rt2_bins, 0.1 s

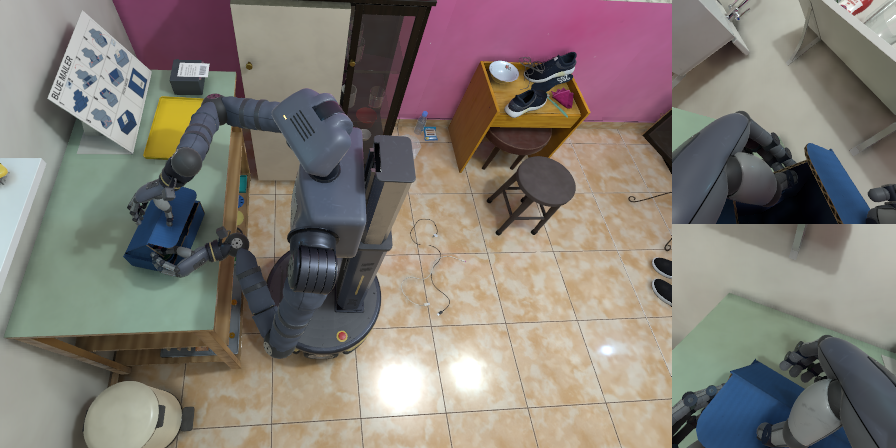R 507 40 196, 6 34 -94, 100 -3 6, 65, tips 17 7 125, 21 88 126, 4 88 125, -13 88 121, -27 87 110. L 507 112 128, 96 -27 5, -27 -96 -2, 0, tips 15 -40 124, 21 -52 125, 4 -53 125, -12 -53 121, -26 -52 109. Base. Camera 88 562 1184, -8 -47 -88, -100 1 8

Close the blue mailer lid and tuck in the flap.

0 129 128 123 127 123 130 76 127 131 127 128 126 128 128 126 128 128 126 128 129 127 128 128 128 128 128 128 128 255 128 128 128 128 128 128 128 128 128 128 128 128 128 128 128 128 128 128
